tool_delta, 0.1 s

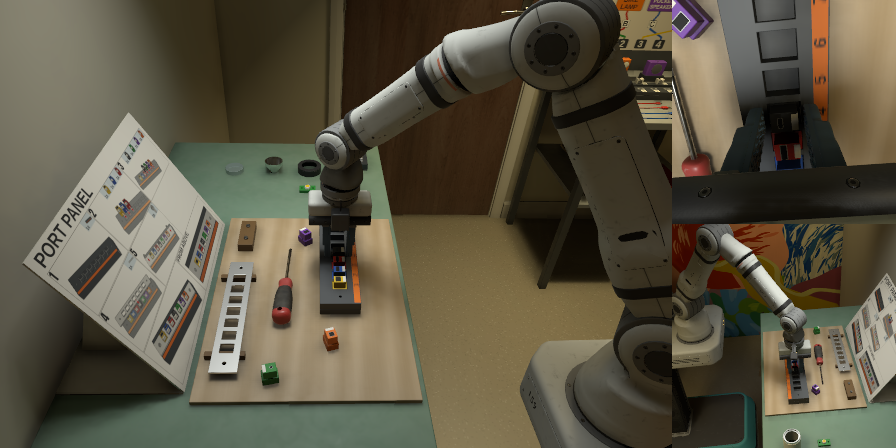R 22 618 739, 0 100 -1, 100 0 3, 31. Base. Camera 674, 2 60 80, 100 -3 0

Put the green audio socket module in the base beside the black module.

R497498493
